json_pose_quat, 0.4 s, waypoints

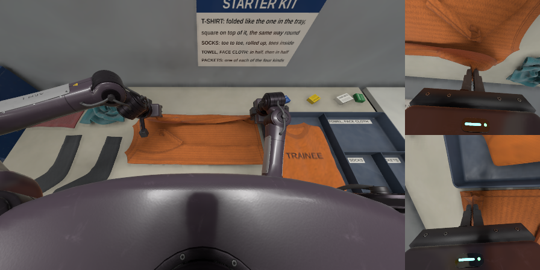R 527 -271 45, 29 0 -96, -96 0 -29, 4. L 486 218 137, 49 0 -87, -1 100 0, 4. Base. Head 0 63. Camera 118 1 649, 45 0 -89, 0 -100 0
{"right": {"position": [0.527, -0.271, 0.045], "rotation": [0.104, -0.701, 0.698, -0.104], "gripper": 0.004}, "left": {"position": [0.486, 0.218, 0.137], "rotation": [0.252, -0.004, 0.968, 0.001], "gripper": 0.004}, "base": [0.000, 0.000, 0.000], "head": [-0.001, 1.100]}

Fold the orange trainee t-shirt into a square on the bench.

{"right": {"position": [0.510, -0.270, 0.036], "rotation": [0.145, -0.694, 0.690, -0.146], "gripper": 0.000}, "left": {"position": [0.440, 0.218, 0.093], "rotation": [0.280, -0.005, 0.960, 0.000], "gripper": 0.006}, "head": [0.001, 1.099]}
